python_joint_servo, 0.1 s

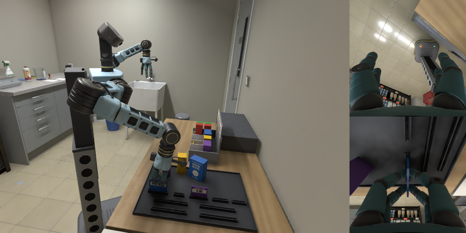R joints 67 129 -97 122 -87 71 -66, 161 -509 915, -15 9 -99, -54 -84 1, 0, tips 18 -7 131, 19 8 131, -19 7 131, -19 -8 131. L joints 145 72 -112 104 -66 115 -56, 381 359 1221, 0 0 -100, 0 -100 0, 112, tips 19 66 131, 19 -66 131, -19 -66 131, -19 66 131. Torso joints 732. Base. Camera -73 -1109 1431, 41 85 -34, 90 -42 4
right.servo_j([1.173, 2.251, -1.685, 2.138, -1.510, 1.238, -1.153])
right.gripper.move(0.000)
right.move_thumb(0.018, -0.007, 0.131)
right.move_index(0.019, 0.008, 0.131)
right.move_middle(-0.019, 0.007, 0.131)
right.move_ring(-0.019, -0.008, 0.131)
left.servo_j([2.526, 1.264, -1.961, 1.821, -1.159, 2.009, -0.976])
left.gripper.move(0.112)
left.move_thumb(0.019, 0.066, 0.131)
left.move_index(0.019, -0.066, 0.131)
left.move_middle(-0.019, -0.066, 0.131)
left.move_ring(-0.019, 0.066, 0.131)
torso.move(0.732)
base.move(0.000, 0.000, 0.000)

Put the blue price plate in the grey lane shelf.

right.servo_j([1.204, 2.334, -1.539, 2.179, -1.422, 1.389, -1.173])
right.move_thumb(0.018, 0.002, 0.127)
right.move_index(0.019, -0.006, 0.125)
right.move_middle(-0.019, -0.005, 0.125)
right.move_ring(-0.019, 0.004, 0.125)
left.servo_j([2.526, 1.265, -1.961, 1.821, -1.159, 2.009, -0.977])
